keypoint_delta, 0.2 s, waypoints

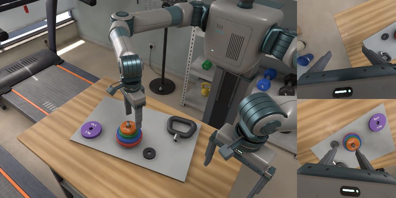R -56 665 609, 0 100 0, -50 0 87, 78. L 233 580 310, 0 100 0, -70 0 71, 128. Base. Camera 1698, 1 67 74, 100 -1 0

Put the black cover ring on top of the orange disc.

R544547462482500492518500508 L500501499 B500500500
